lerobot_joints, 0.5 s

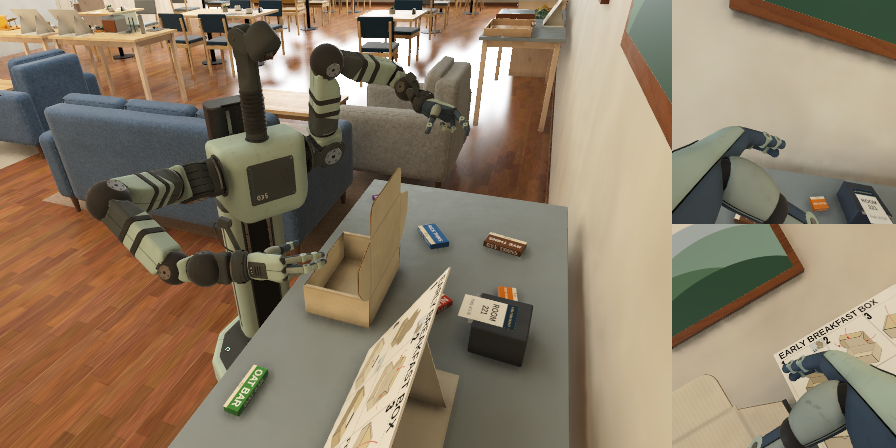R joints 124 50 36 93 -38 -16 11, 587 -133 246, -3 100 -6, 98 4 18, 81, tips 13 -11 103, 20 89 104, 5 90 105, -9 34 56. L joints 162 -12 -83 125 -80 3 53, 427 377 332, 72 -53 -44, -59 -81 0, 81, tips 13 11 103, 20 -89 104, 5 -89 105, -9 -34 56. Torso joints 601. Base. Camera 1265 -462 761, -74 43 -52, 53 85 -4
{"right_j1.pos": 123.8, "right_j2.pos": 50.2, "right_j3.pos": 35.6, "right_j4.pos": 93.1, "right_j5.pos": -37.9, "right_j6.pos": -15.6, "right_j7.pos": 11.0, "right_grip.pos": 100, "right_thumb_x.pos": 12.6, "right_thumb_y.pos": -10.6, "right_thumb_z.pos": 103.2, "right_index_x.pos": 19.9, "right_index_y.pos": 88.7, "right_index_z.pos": 104.4, "right_middle_x.pos": 5.2, "right_middle_y.pos": 89.6, "right_middle_z.pos": 105.3, "right_ring_x.pos": -8.5, "right_ring_y.pos": 33.8, "right_ring_z.pos": 55.6, "left_j1.pos": 162.2, "left_j2.pos": -12.1, "left_j3.pos": -82.8, "left_j4.pos": 124.9, "left_j5.pos": -79.5, "left_j6.pos": 2.7, "left_j7.pos": 52.7, "left_grip.pos": 100, "left_thumb_x.pos": 12.7, "left_thumb_y.pos": 10.6, "left_thumb_z.pos": 103.2, "left_index_x.pos": 19.8, "left_index_y.pos": -88.9, "left_index_z.pos": 104.3, "left_middle_x.pos": 5.3, "left_middle_y.pos": -89.5, "left_middle_z.pos": 105.3, "left_ring_x.pos": -8.6, "left_ring_y.pos": -34.0, "left_ring_z.pos": 55.7, "t1.pos": 601.0, "forward.pos": 0.0, "left.pos": 0.0, "turn_left.pos": 0.0}

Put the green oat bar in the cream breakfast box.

{"right_j1.pos": 135.1, "right_j2.pos": 49.8, "right_j3.pos": 23.3, "right_j4.pos": 95.5, "right_j5.pos": -30.0, "right_j6.pos": -15.5, "right_j7.pos": -8.7, "right_grip.pos": 82, "right_thumb_x.pos": 12.8, "right_thumb_y.pos": 0.7, "right_thumb_z.pos": 104.3, "right_index_x.pos": 19.8, "right_index_y.pos": 77.4, "right_index_z.pos": 105.5, "right_middle_x.pos": 5.2, "right_middle_y.pos": 78.7, "right_middle_z.pos": 105.3, "right_ring_x.pos": -8.6, "right_ring_y.pos": 33.4, "right_ring_z.pos": 55.4, "left_j1.pos": 162.2, "left_j2.pos": -12.2, "left_j3.pos": -82.8, "left_j4.pos": 124.9, "left_j5.pos": -79.5, "left_j6.pos": 2.7, "left_j7.pos": 52.7, "left_grip.pos": 100, "left_thumb_x.pos": 12.6, "left_thumb_y.pos": 10.3, "left_thumb_z.pos": 103.3, "left_index_x.pos": 19.9, "left_index_y.pos": -89.0, "left_index_z.pos": 104.3, "left_middle_x.pos": 4.8, "left_middle_y.pos": -89.5, "left_middle_z.pos": 105.3, "left_ring_x.pos": -8.6, "left_ring_y.pos": -34.0, "left_ring_z.pos": 55.6, "t1.pos": 601.0, "forward.pos": 0.0, "left.pos": 0.0, "turn_left.pos": 0.0}
